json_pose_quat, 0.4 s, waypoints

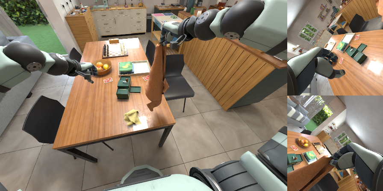R 575 -176 1318, 47 15 -87, 82 28 50, 0, tips 12 32 104, 18 41 105, 3 42 106, -11 39 102. L 579 168 1167, 16 -5 -99, -95 28 -16, 38, tips 12 -14 105, 17 -64 105, 4 -65 106, -10 -64 102. Base. Head -10 50. Camera 130 -14 1514, 63 -11 -77, -17 -98 0
{"right": {"position": [0.575, -0.176, 1.318], "rotation": [0.152, 0.565, 0.784, 0.208], "gripper": 0.000, "thumb": [0.012, 0.032, 0.104], "index": [0.018, 0.041, 0.105], "middle": [0.003, 0.042, 0.106], "ring": [-0.011, 0.039, 0.102]}, "left": {"position": [0.579, 0.168, 1.167], "rotation": [0.047, -0.595, 0.799, -0.067], "gripper": 0.038, "thumb": [0.012, -0.014, 0.105], "index": [0.017, -0.064, 0.105], "middle": [0.004, -0.065, 0.106], "ring": [-0.010, -0.064, 0.102]}, "base": [0.000, 0.000, 0.000], "head": [-0.175, 0.872]}

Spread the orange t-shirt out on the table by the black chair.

{"right": {"position": [0.574, -0.176, 1.325], "thumb": [0.018, 0.066, 0.083], "index": [0.015, 0.020, 0.093], "middle": [0.005, 0.028, 0.098]}, "left": {"position": [0.578, 0.167, 1.175], "rotation": [0.047, -0.595, 0.799, -0.068], "gripper": 0.037, "thumb": [0.013, -0.014, 0.105], "index": [0.018, -0.065, 0.105], "ring": [-0.010, -0.065, 0.102]}, "base": [-0.001, 0.000, 0.000], "head": [-0.167, 0.866]}
